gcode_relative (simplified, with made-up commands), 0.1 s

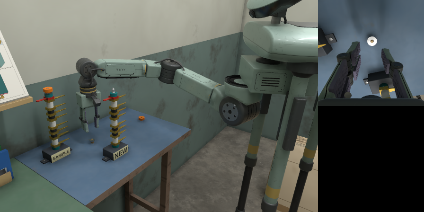R 808 -66 88, 0 0 -100, -73 -68 0, 39. Base. Camera 459 924 608, 6 -92 -39, -100 -8 3

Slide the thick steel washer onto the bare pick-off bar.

G91 G1 X0.8 Y-0.9 Z-7.2 A0.0 B0.2 C0.0 S38.6
